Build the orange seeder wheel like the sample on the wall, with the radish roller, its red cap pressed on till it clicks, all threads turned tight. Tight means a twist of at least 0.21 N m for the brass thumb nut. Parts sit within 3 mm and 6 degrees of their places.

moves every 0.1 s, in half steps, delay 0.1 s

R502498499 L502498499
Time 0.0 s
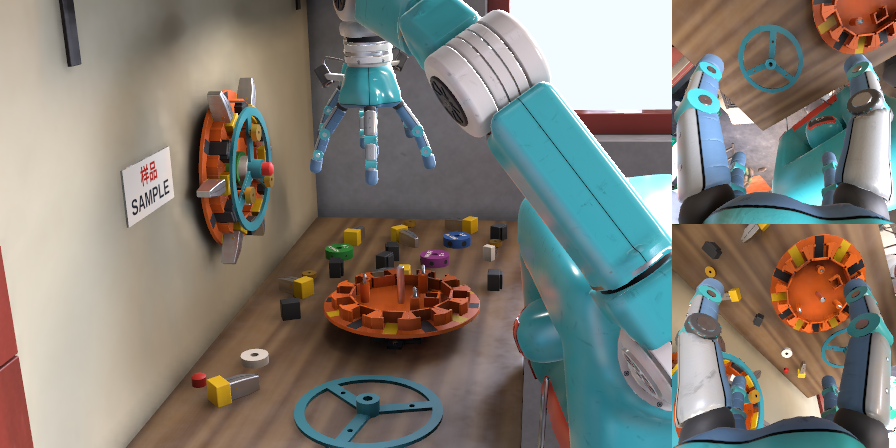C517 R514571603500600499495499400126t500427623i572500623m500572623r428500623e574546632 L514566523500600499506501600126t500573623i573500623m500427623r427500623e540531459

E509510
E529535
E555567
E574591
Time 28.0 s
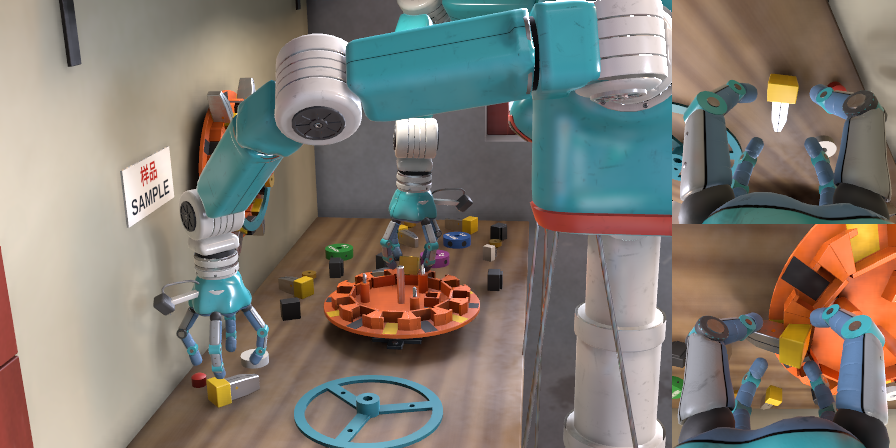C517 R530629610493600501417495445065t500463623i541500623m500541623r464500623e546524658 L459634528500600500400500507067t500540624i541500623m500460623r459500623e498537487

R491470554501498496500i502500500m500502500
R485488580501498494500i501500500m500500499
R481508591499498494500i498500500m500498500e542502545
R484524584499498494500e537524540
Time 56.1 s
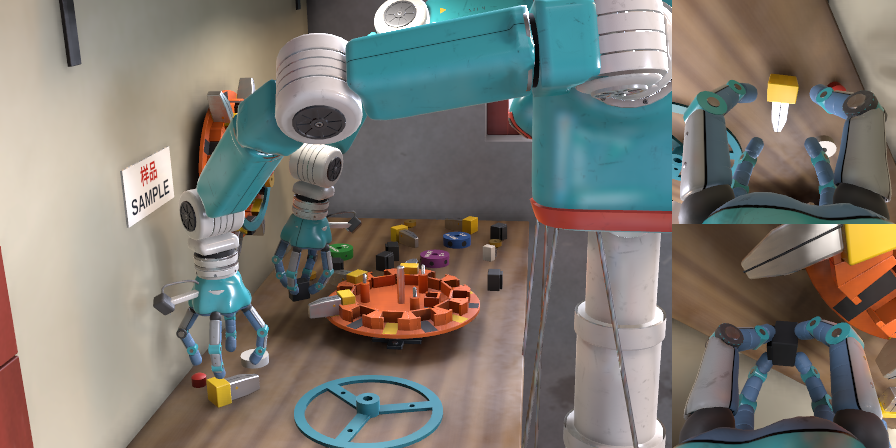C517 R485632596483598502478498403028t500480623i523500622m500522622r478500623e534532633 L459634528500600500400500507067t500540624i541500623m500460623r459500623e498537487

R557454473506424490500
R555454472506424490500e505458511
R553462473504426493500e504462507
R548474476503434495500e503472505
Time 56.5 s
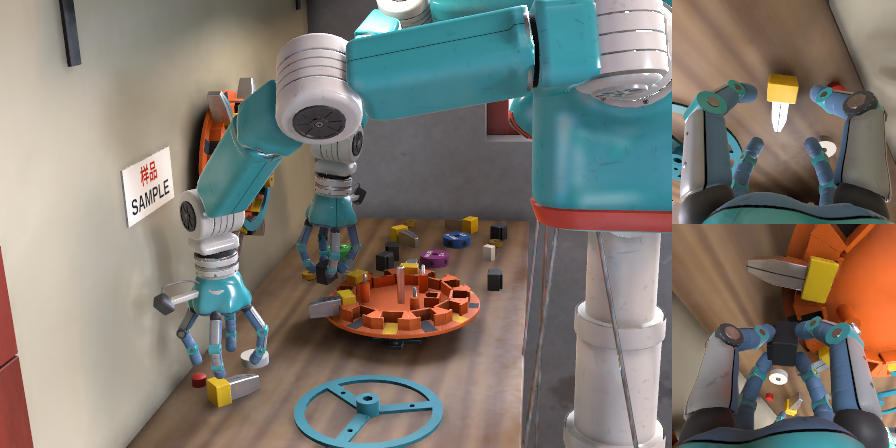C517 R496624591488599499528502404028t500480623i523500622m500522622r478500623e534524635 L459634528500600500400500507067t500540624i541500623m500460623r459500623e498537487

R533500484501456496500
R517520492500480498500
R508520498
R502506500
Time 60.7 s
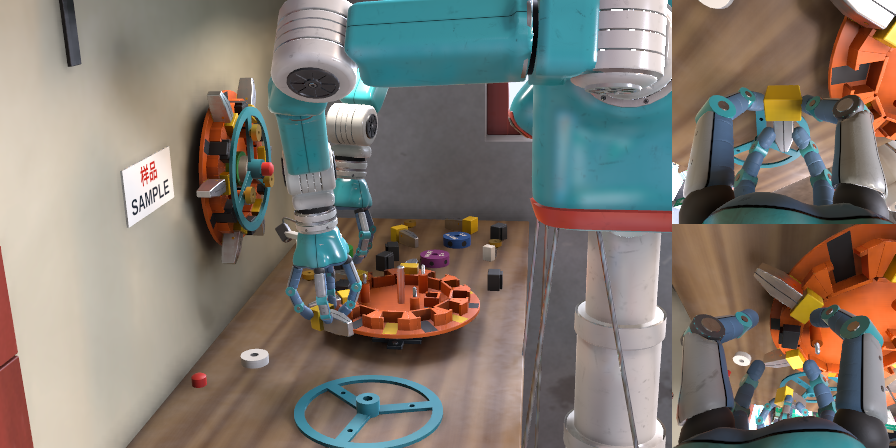C517 R501620599488598485559495420068t500459623i542500623m500540623r460500623e540520649 L497625546508600498518501598034t500527622i530500623m500479623r480500622e499526492

R497520606508492498500m500502500 L567476531507578494500
R499522605508494500500 L565478529509576494500
R499522605508492500500e527512535 L558482527509568494500
R497520606508492498500 L542500519505546495500
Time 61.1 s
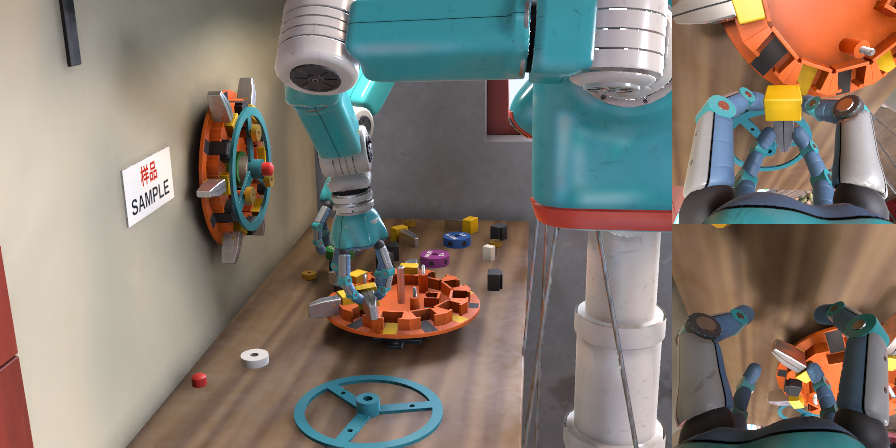C517 R500626622490599490563499423075t500456623i544500623m500544623r456500623e547524660 L511621553511599497569494572034t500527622i530500623m500479623r480500622e500525496

R497520604508492498500 L523516509503526497500
R497520604508492500500 L509516504
R497520606510492500500 L504504501500502500500i486501495m499516492r515501493
R497520606510494500500e518524516 Li486501495m499516492r515501493
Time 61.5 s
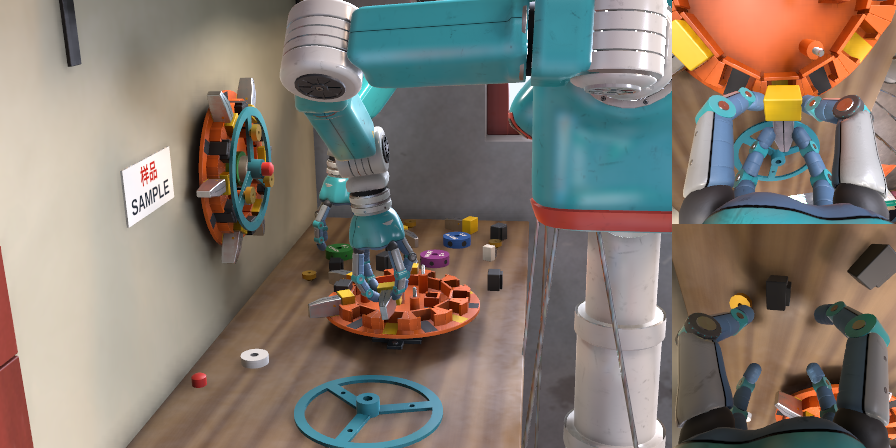C517 R500631645492600495568502427075t500456623i544500623m500544623r456500623e554528667 L517623556513599497584490553034t500527622i530500623m500479623r480500622e500528499

R499520603508494498500e513530511 Li486501495m499516492r515501493
R498520599508492498500e515532509 Li486501495m499516492r515501493
R497518589508492498500 Li486501496m499516493r515501493
R499516564 Li486501496m498516493r515501493
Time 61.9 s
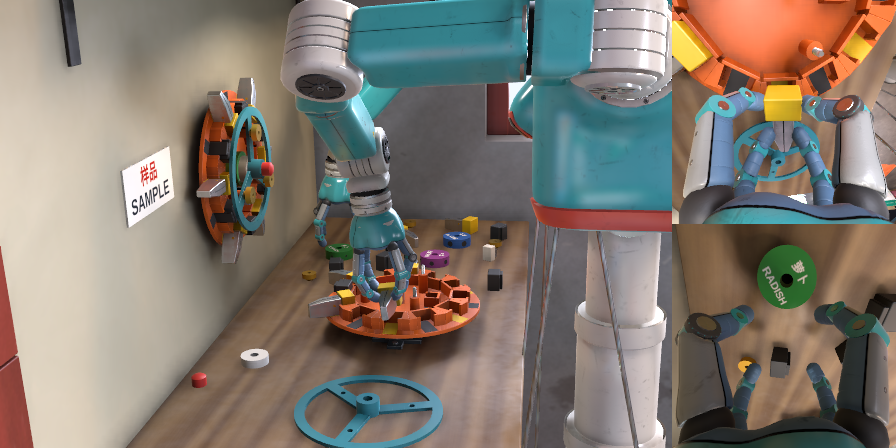C517 R499636670494600501572506431075t500456623i544500623m500544623r456500623e558537670 L517623556513599497584491553034t500527622i530500623m500480623r480500622e501528500

R501514537504498501500 Li486501496m498516493r515501493
R502508516 Li486501495m498516492r515501493
R501500504 Li486501495m498516492r515501493
R500496498500500500500 Li486501495m498516492r515501493
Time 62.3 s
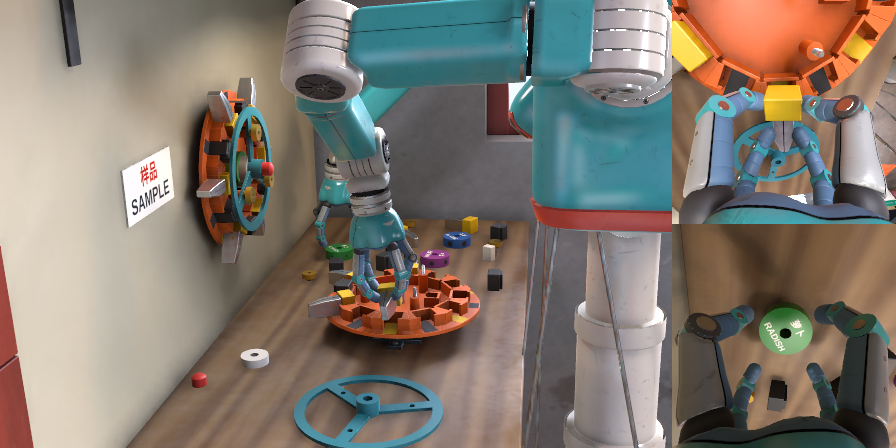C517 R499639678494600503573507432075t500456623i544500623m500544623r456500623e558540670 L517623556513599497584491553034t500527622i530500623m500479623r480500622e501528500

Li486501495m498516492r515501493
Li486501496m498516493r515502493
R502500500 L502500500i486502496m498516493r515502493
R502512501 L503508497i486502496m498516493r515502493
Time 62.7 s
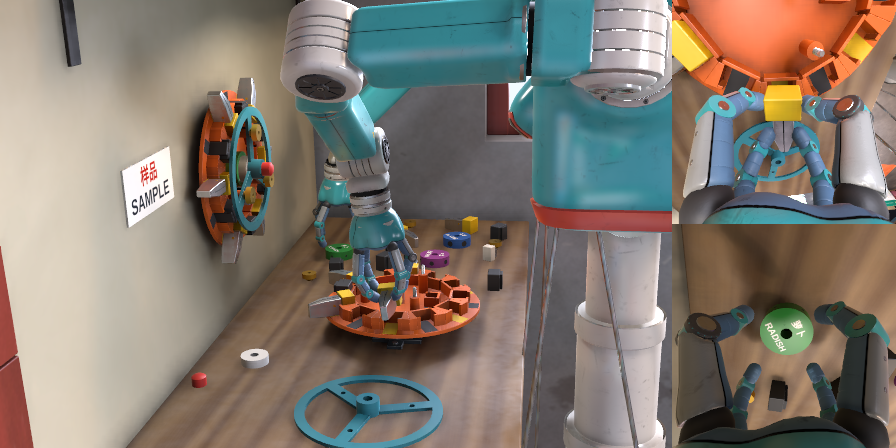C517 R499639677494600503573507432075t500456623i544500623m500544623r456500623e558540670 L517623556513599497584491553034t500527622i530500623m500479623r480500622e501528500

R505524503t500504500i496500500m500496500r504500500 L505514495502500501500i486502495m498516492r515502493
R504528501t500505500i495500500m500495500r505500500 L505516495i486502495m498516492r515502493
R502524500t500505500i495500500m500495500r505500500 L503512497i486502495m498516492r515502493
R502514500t500505500i495500500m500495500r505500500 L498508500i486502496m498516493r515502493
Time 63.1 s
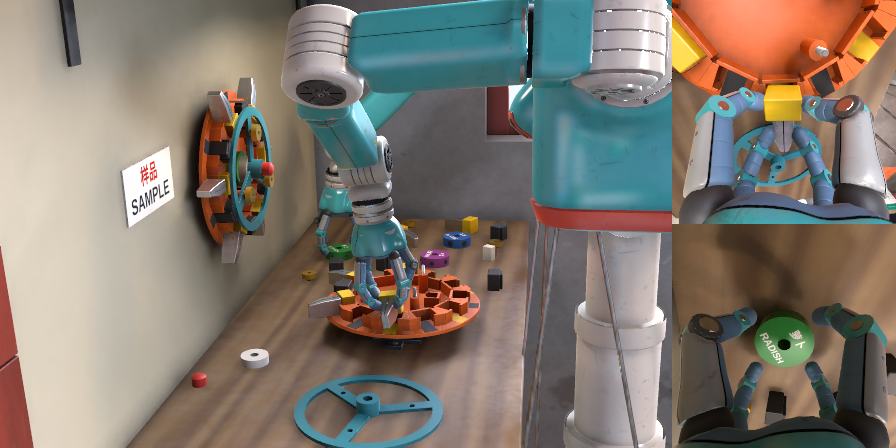C517 R499644678494600503573507432068t500459623i541500623m500541623r459500623e558544669 L518627555512599498584491553034t500527622i530500623m500479623r480500622e500530499

Rt500505500i495500500m500495500r505500500 L494504501500500502500i486502496m498516493r515502493
R502498500t500505500i495500500m500494500r505500500 L502506500501500512500i486502496m498516493r515502493
Rt500505500i495500500m500494500r505500500 L510512498503500522500i486502496m498516492r515502493e509480529
Rt500505500i495500500m500494500r505500500 L510508498504500517500i486502496m498516492r515502493
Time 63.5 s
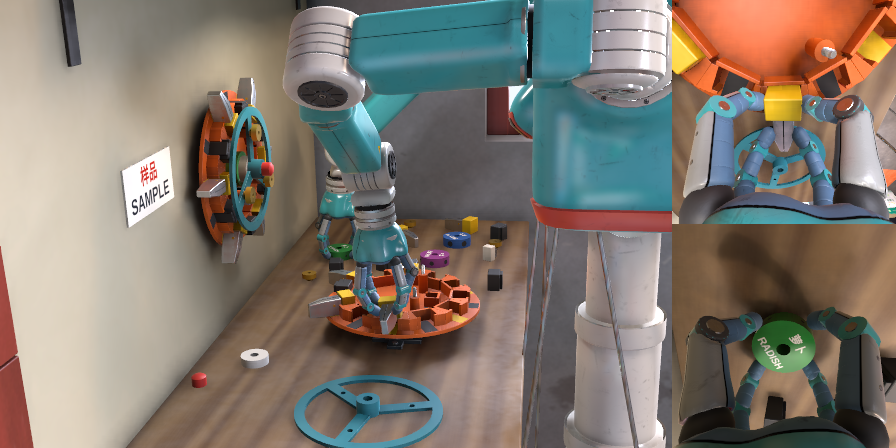C517 R499646678494600503573507432056t500465623i536500623m500535624r464500623e558546668 L517629555507600499585495553034t500527622i530500623m500479623r480500622e501531501

Rt500505500i495500500m500494500r505500500 Li486502495m498516492r515502493
Rt500501500i495500500m500499500r505500500 Li486502495m498516492r515502493
Rt500501499i499500500m500498499r501500500 Li486502496m498516493r515502493
Rt500506498i494500498m500491497r507500498 Li487502496m498516493r515502493
Rt500511497i487500496m500484495r513500496 Li487502496m498516493r515502493
R502494500t500514496i483500495m500481494r518500494 L502498500i486502496m498516493r515502493
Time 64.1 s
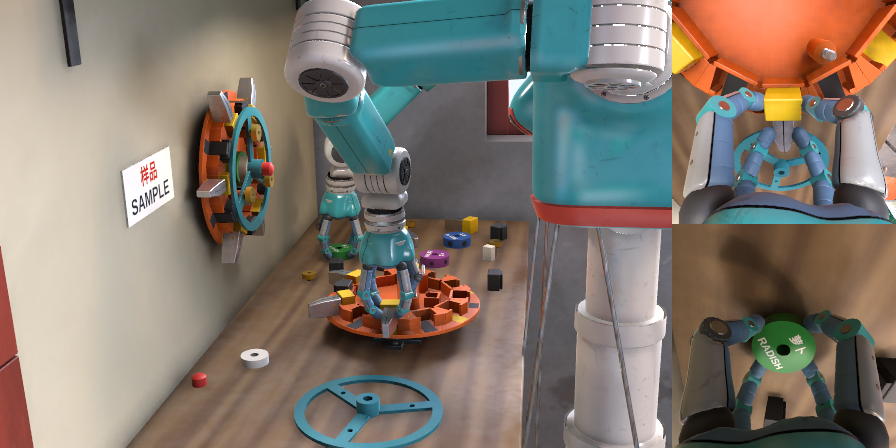C517 R499646678494600503573507432050t500468623i532500623m500532623r468500623e558546667 L518630555501600500585499553034t500527622i530500623m500479623r480500622e502528503

R501480498i484500495 L502504500500500502500i486502496m497516493r515502493
R502464493500504500500 L504512499501500506500t500492497i490501497m498512495r512501495
R510456467500518500500 L504510499t500497499i496500499m499504498r504501498
R519456436498534499500 L504504499t500501500i501500500m500499500r499500500
